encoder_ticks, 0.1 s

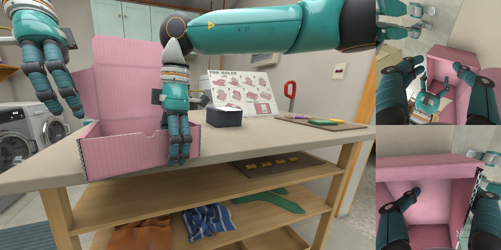R joints 99 46 -72 98 -90 83 62, 483 -43 19, -1 10 -99, -98 -20 -1, 70, tips 0 -44 146, 12 43 147, -12 43 146. L joints 106 64 -71 96 -62 86 73, 468 125 123, -22 -28 -93, 93 24 -29, 56, tips 0 37 146, 12 -36 147, -12 -36 147. Torso joints 427. Base. Head -13 15. Camera 192 -20 152, 95 -21 -25, -22 -98 0
3179,2572,1230,3165,1023,2995,2750,70,0,-44,146,12,43,147,-12,43,146,3253,2782,1236,3146,1346,3028,2873,56,0,37,146,12,-36,147,-12,-36,147,427,0,0,2048,1905,2213

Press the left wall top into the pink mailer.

3167,2560,1220,3132,1042,3006,2733,67,0,-41,146,12,43,146,-12,43,147,3157,2930,1304,3211,1369,2886,2793,56,0,37,146,12,-36,147,-12,-36,147,427,0,0,2048,1905,2213
